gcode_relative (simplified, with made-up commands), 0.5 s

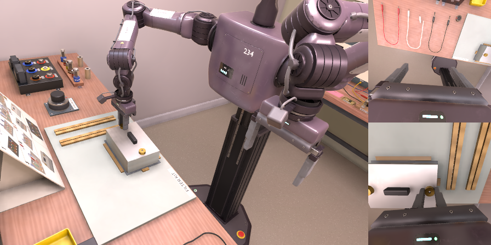R 395 -280 93, 0 0 -100, -2 -100 0, 25. L 432 340 429, 0 0 -100, 0 -100 0, 110. Base. Camera 870 486 789, -59 -55 -59, -74 65 14

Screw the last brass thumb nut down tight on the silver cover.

T1 G91 G1 X0.0 Y0.0 Z0.0 A0.0 B0.0 C-7.4 S39.6
